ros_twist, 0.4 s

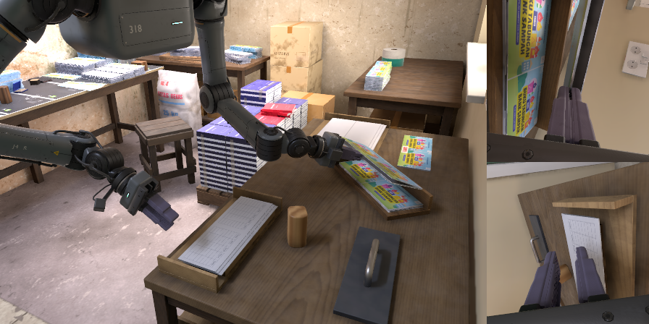R 250 -180 116, 83 14 -54, -54 -9 -84, 22. L 476 388 122, 62 72 -31, 20 24 95, 1. Base. Camera 848 -676 619, -55 72 -43, 80 59 -3

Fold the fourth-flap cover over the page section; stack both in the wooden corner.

right_twist: {linear: {x: 0.000, y: 0.000, z: 0.000}, angular: {x: 0.00, y: 0.00, z: 0.00}}
right_gripper: {position: 0.022}
left_twist: {linear: {x: 0.000, y: 0.004, z: -0.008}, angular: {x: 0.00, y: 0.00, z: 0.00}}
left_gripper: {position: 0.000}
cmd_vel: {linear: {x: 0.000, y: 0.000}, angular: {z: 0.000}}
